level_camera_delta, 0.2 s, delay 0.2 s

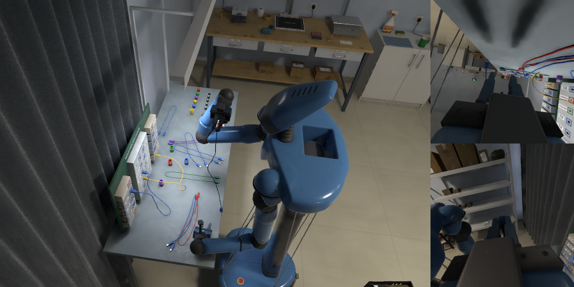R 49 971 1064, -22 8 -97, -97 1 23, 15. L 22 1615 944, 19 50 84, -97 0 22, 32. Base. Camera 1686, 3 71 70, 100 -5 0

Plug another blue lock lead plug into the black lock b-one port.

R500500500500500500485 L514506516493506498497 B500500500
